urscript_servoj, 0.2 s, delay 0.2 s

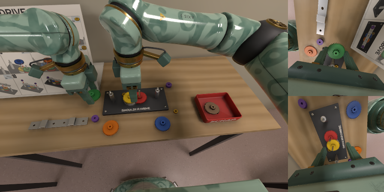R joints 103 12 -80 104 -132 124 139, 442 9 96, 0 0 -100, -100 0 0, 63. L joints 121 41 -105 120 128 -97 16, 456 157 72, 1 0 -100, 100 1 1, 52. Torso joints 201. Base. Camera 201 -5 402, 57 -5 -82, -9 -100 0
servoj([1.8034, 0.2031, -1.3951, 1.8109, -2.3094, 2.1628, 2.4221]) # right
rq_move(109) # right
servoj([2.1150, 0.7203, -1.8257, 2.0872, 2.2294, -1.6855, 0.2822]) # left
rq_move(135) # left
set_torso([0.201])
set_base([0.000, 0.000, 0.0000])

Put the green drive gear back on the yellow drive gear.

servoj([1.7645, 0.3946, -1.3433, 2.1577, -2.2915, 2.2142, 2.5470]) # right
servoj([2.1698, 0.4549, -1.7874, 1.9511, 2.3338, -1.6782, 0.3925]) # left
rq_move(156) # left
set_base([0.000, 0.000, -0.0002])
